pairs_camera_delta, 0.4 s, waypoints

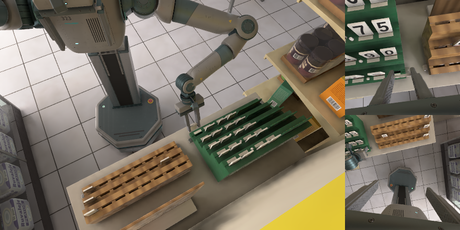R -259 -216 660, -1 43 90, -99 12 -7, 128. L 105 57 1101, 19 74 65, -88 42 -22, 43. Base. Camera 1150, 1 -43 -90

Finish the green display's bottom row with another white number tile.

R: position x=+0 y=+1 z=+0 rotation rx=-0.1 ry=+0.0 rz=+0.0 | L: position x=+40 y=+17 z=+31 rotation rx=+0.1 ry=+0.4 rz=-0.3 grip=-10 | base forward=+0 left=+0 turn_left=+0.0
